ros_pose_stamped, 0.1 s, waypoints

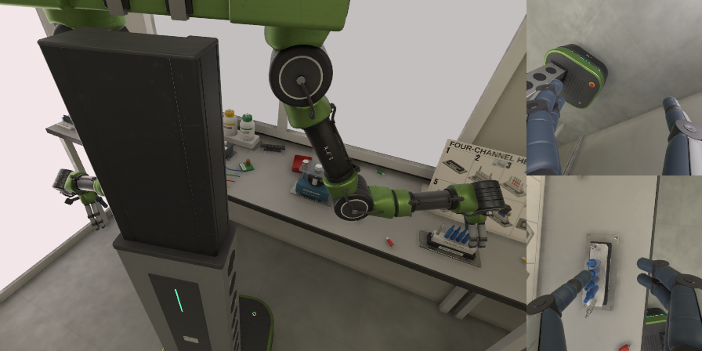R 213 -827 977, -3 -37 -93, -100 9 0, 59, tips 0 -39 145, 12 38 146, -12 38 147. L 195 548 765, -4 -24 -97, 87 47 -15, 126, tips 0 75 145, 12 -74 147, -12 -74 147. Base. Camera -487 -251 1663, 77 13 -63, 19 -98 4
right_pose: {position: {x: 0.2131, y: -0.8267, z: 0.9773}, orientation: {x: 0.663, y: -0.724, z: 0.127, w: 0.139}}
right_gripper: {position: 0.0593}
right_thumb: {thumb_x: 0.0000, thumb_y: -0.0387, thumb_z: 0.1453}
right_index: {index_x: 0.0115, index_y: 0.0375, index_z: 0.1464}
right_middle: {middle_x: -0.0115, middle_y: 0.0378, middle_z: 0.1467}
left_pose: {position: {x: 0.1951, y: 0.5481, z: 0.7647}, orientation: {x: 0.500, y: 0.857, z: -0.114, w: 0.045}}
left_gripper: {position: 0.1261}
left_thumb: {thumb_x: 0.0000, thumb_y: 0.0752, thumb_z: 0.1454}
left_index: {index_x: 0.0115, index_y: -0.0741, index_z: 0.1465}
left_middle: {middle_x: -0.0115, middle_y: -0.0741, middle_z: 0.1465}
base: {forward: 0.0000, left: 0.0000, turn_left: 0.000}

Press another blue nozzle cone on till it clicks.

right_pose: {position: {x: 0.2111, y: -0.8229, z: 0.9529}, orientation: {x: 0.665, y: -0.721, z: 0.128, w: 0.144}}
right_gripper: {position: 0.0599}
right_thumb: {thumb_x: 0.0000, thumb_y: -0.0388, thumb_z: 0.1452}
right_index: {index_x: 0.0115, index_y: 0.0376, index_z: 0.1464}
right_middle: {middle_x: -0.0115, middle_y: 0.0380, middle_z: 0.1466}
left_pose: {position: {x: 0.1949, y: 0.5492, z: 0.7638}, orientation: {x: 0.500, y: 0.857, z: -0.114, w: 0.045}}
base: {forward: 0.0001, left: -0.0004, turn_left: 0.000}
